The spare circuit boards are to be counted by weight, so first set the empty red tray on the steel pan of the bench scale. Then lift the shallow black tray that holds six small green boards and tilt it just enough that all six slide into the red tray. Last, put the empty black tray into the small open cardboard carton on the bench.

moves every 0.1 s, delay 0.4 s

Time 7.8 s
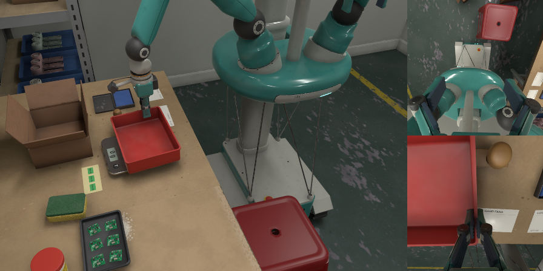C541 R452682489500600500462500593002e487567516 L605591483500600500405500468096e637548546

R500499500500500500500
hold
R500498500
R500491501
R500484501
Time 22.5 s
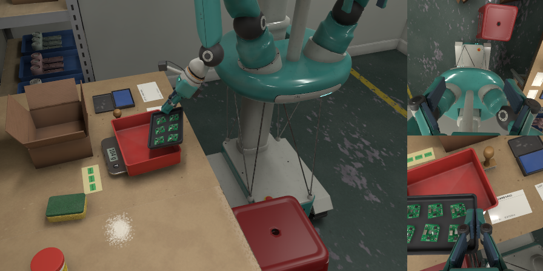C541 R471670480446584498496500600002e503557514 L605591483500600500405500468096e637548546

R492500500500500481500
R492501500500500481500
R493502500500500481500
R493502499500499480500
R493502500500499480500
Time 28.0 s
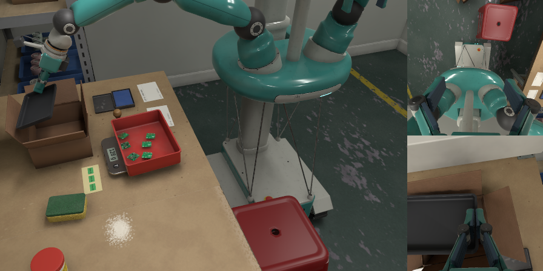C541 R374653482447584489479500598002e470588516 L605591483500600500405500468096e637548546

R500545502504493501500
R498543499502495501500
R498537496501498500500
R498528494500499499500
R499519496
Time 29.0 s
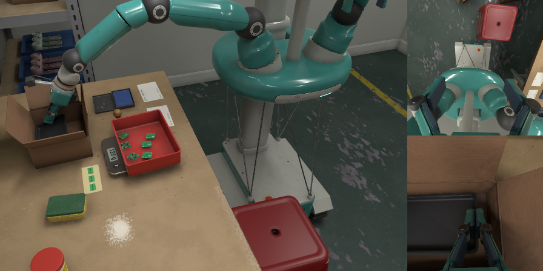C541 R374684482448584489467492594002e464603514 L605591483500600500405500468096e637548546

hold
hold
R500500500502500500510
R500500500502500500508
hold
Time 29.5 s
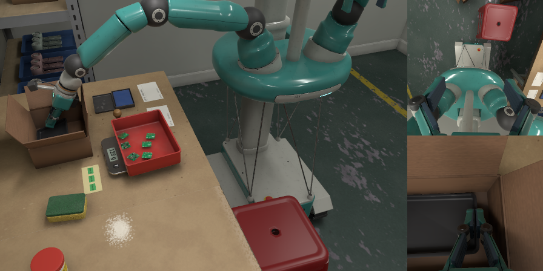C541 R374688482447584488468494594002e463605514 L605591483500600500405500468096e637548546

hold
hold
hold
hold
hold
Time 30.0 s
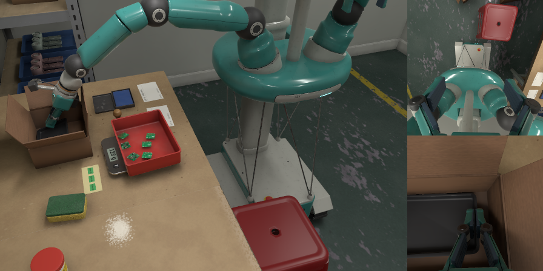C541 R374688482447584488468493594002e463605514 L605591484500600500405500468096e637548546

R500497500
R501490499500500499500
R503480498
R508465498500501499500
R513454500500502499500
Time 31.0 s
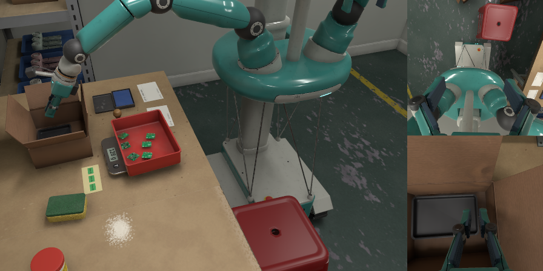C541 R379669482448585490469493595014e469590515 L605591483500600500405500468096e637548546

R510475504499500500540
R504488502500500500540
R501496501500500500540
R500499500500500500540
R500499501500500500540
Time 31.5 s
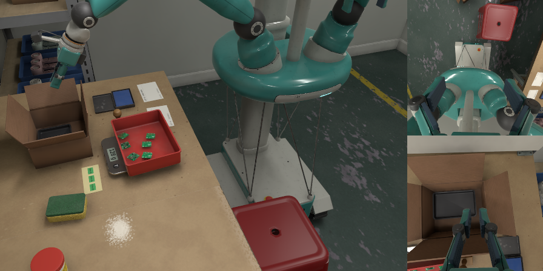C541 R388647485447584489471495595022e480572520 L605591483500600500405500468096e637548546

R500499500500500500534
hold
hold
hold
hold
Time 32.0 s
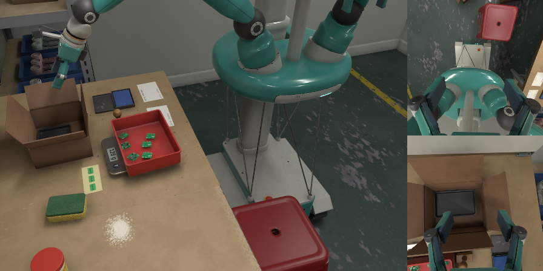C541 R388646486447584489471494595090e480571520 L605591483500600500405500468096e637548546

hold
hold
hold
hold
hold
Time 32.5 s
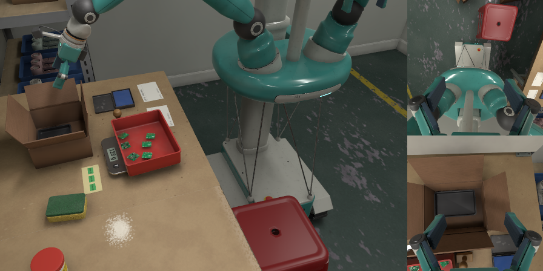C541 R388646485447584489471494595096e480571520 L605591483500600500405500468096e637548546

hold
hold
hold
hold
hold
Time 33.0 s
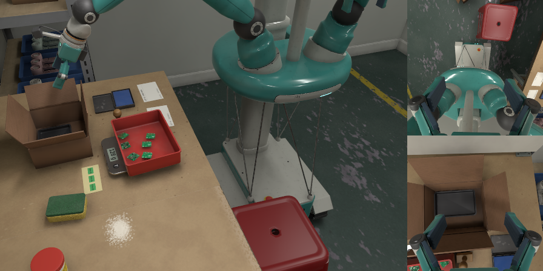C541 R388646485447584489471494595096e480571520 L605591483500600500405500468096e637548546

done
